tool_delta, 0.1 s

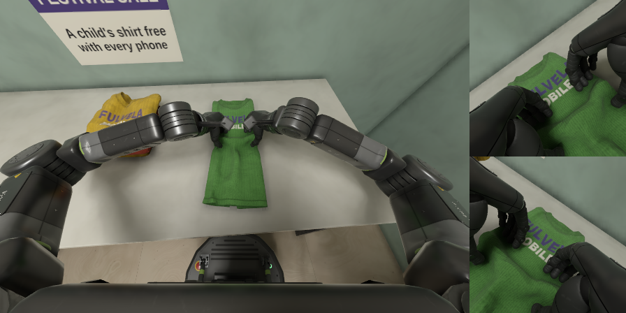R 54 433 346, -21 98 0, -26 -5 96, 47, tips 15 16 124, 21 78 125, 4 78 125, -13 78 122, -28 80 109. L -45 433 342, 22 98 1, -19 6 -98, 47, tips 15 -16 124, 21 -78 126, 4 -78 125, -12 -78 121, -28 -80 109. Base. Head 0 50. Camera 460, 0 85 52, 100 0 0

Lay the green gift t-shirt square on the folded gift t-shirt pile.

R500500502500500500501t500499500i500500500m500501500r500500499l500500500 L501500501501500500499t500500500i500500500m500499500r500500500l500500501 B500500500 E501500
